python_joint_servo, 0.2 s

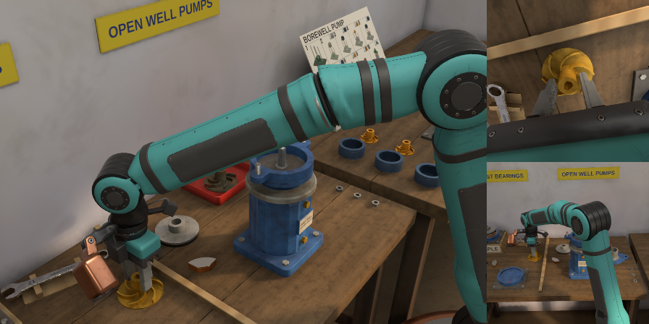R joints -13 15 101 0 64 -55, 754 164 778, 0 0 -100, -93 37 0, 37. Camera 348 779 1480, 25 -81 -53, -96 -29 -1
arm.servo_j([-0.232, 0.260, 1.761, 0.000, 1.119, -0.957])
arm.gripper.move(0.037)

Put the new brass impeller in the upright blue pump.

arm.servo_j([-0.232, 0.260, 1.761, 0.000, 1.119, -0.956])
arm.gripper.move(0.000)
